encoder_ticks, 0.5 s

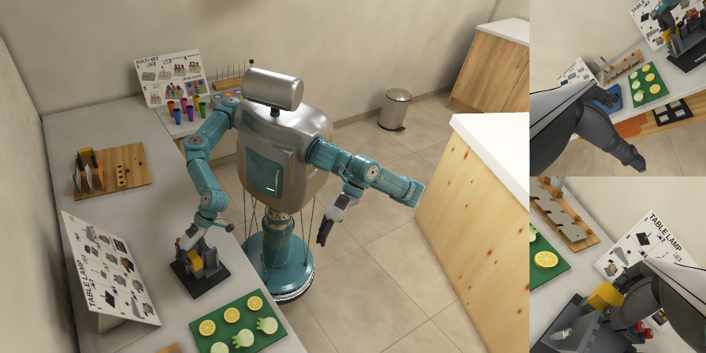R joints 97 -14 -89 52 52 -83 80, 604 91 164, 1 -1 -100, 98 -21 1, 25, tips 16 26 124, 24 66 126, 7 66 125. L joints 133 110 -82 136 95 -93 27, 309 420 302, 0 0 -100, -100 0 0, 96, tips 15 12 123, 21 -106 124, 4 -106 125. Torso joints 285. Base. Camera 992 698 1129, -59 -47 -66, -65 76 3
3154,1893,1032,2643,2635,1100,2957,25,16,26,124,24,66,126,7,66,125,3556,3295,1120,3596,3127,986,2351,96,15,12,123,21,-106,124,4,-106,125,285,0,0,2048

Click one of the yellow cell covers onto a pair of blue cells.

3152,1902,1031,2663,2633,1094,2966,10,18,50,117,22,52,122,6,55,121,3556,3295,1120,3596,3127,986,2352,96,15,12,123,21,-106,124,4,-106,125,285,0,0,2048
